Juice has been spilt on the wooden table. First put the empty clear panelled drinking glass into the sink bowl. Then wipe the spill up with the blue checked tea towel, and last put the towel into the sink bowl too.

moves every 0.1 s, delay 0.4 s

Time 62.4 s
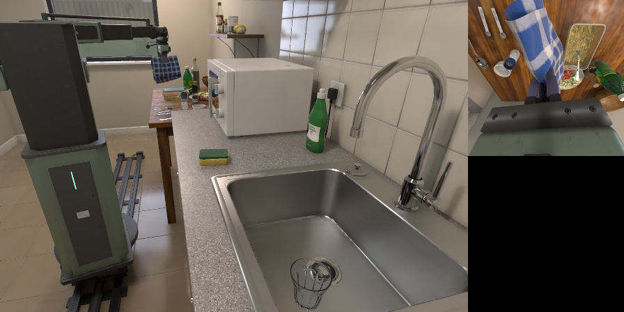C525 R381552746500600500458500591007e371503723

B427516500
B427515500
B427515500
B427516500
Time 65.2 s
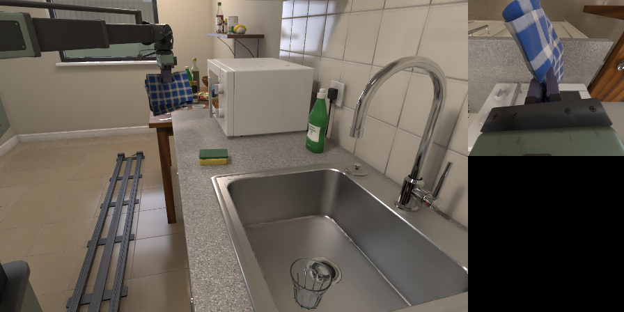C525 R428552550500600500458500591007e418503526

B478504500
B481503500
B486504500
B490503500
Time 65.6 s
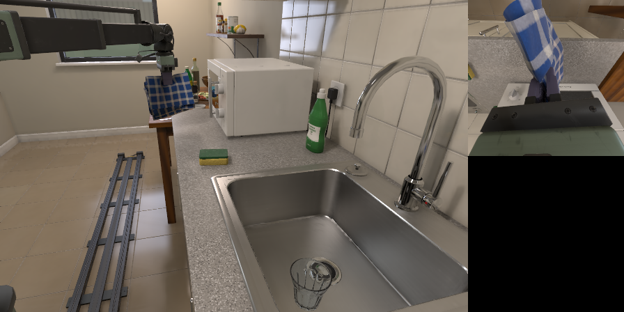C525 R431552536500600500458500591007e421503513

B493501500
hold
hold
hold
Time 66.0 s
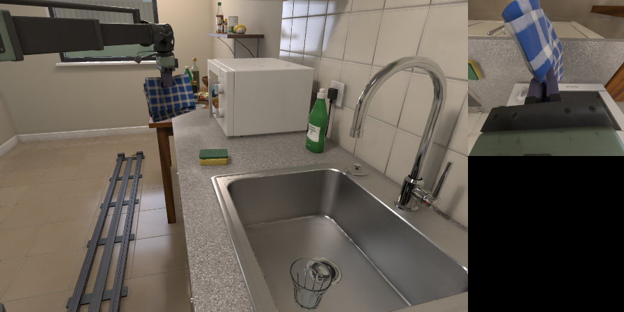C525 R432551530500600500458500591007e423503507

hold
hold
hold
hold
